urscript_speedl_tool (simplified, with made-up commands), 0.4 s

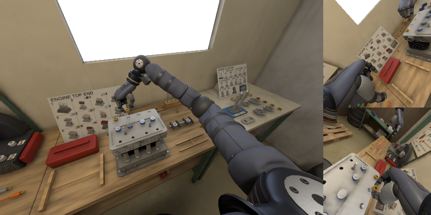R -167 337 403, 1 100 0, -90 1 -45, 5, tips 15 33 124, 16 60 126, 6 45 63, -10 43 56, -22 42 51. L -506 273 154, 0 100 -1, -3 -1 -100, 43, tips 15 -7 125, 15 -87 126, 6 -43 74, -10 -40 66, -22 -39 60. Base. Head -23 39. Camera 623, 0 63 78, 100 0 0

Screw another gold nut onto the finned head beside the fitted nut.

right: speedl(in_tool([-0.002, 0.008, 0.008, 0.00, 0.00, -0.02]), a=5)
right: rq_move(255)
right: set_thumb([0.000, 0.000, 0.000])
right: set_index([0.000, 0.000, 0.000])
right: set_middle([0.000, 0.000, 0.000])
right: set_ring([0.000, 0.000, 0.000])
right: set_little([0.000, 0.000, 0.000])
left: speedl(in_tool([0.000, 0.000, 0.000, 0.00, 0.00, 0.00]), a=5)
left: rq_move(142)
left: set_thumb([0.000, 0.000, 0.000])
left: set_index([0.000, 0.000, 0.000])
left: set_middle([0.000, 0.000, 0.000])
left: set_ring([0.000, 0.000, 0.000])
left: set_little([0.000, 0.000, 0.000])
set_base([0.000, 0.000, 0.000])
set_head([0.00, 0.00])
